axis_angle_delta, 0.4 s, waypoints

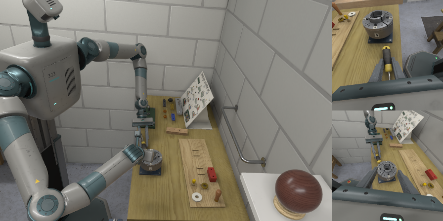R 495 93 198, -8 78 -62, 99 11 0, 75. L 383 317 24, 36 -58 -73, -85 -53 0, 30. Camera 843 -751 1043, -25 80 -54, 93 35 8

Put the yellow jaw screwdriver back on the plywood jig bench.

right position: 0.0 0.0 0.0
left position: 0.0 0.1 -0.4; rotation: 0.90 -0.43 -0.01 0.4; gripper: 2.0
